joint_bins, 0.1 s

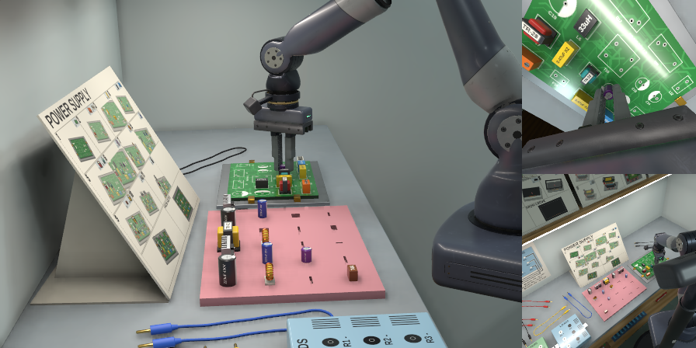R joints -5 35 87 0 58 -87, 514 43 36, 0 1 -100, 100 4 0, 15. Torso joints 455. Camera -205 1293 453, 50 -81 -29, -85 -52 -3

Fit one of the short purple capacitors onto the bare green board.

128 128 128 128 129 128 57 128
